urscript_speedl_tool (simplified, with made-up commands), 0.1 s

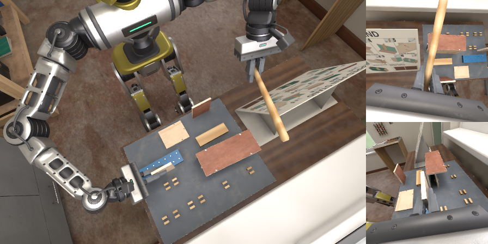R -109 636 64, 79 44 42, 47 0 -88, 7. L 182 491 319, 10 91 -41, -97 1 -23, 12. Base. Camera 806, -6 94 34, 100 6 0

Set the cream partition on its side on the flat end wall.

right: speedl(in_tool([0.000, 0.000, 0.000, 0.00, 0.00, 0.00]), a=5)
right: rq_move(254)
left: speedl(in_tool([0.000, 0.000, 0.000, 0.00, 0.00, 0.00]), a=5)
left: rq_move(255)
set_base([-0.049, 0.000, 0.02])
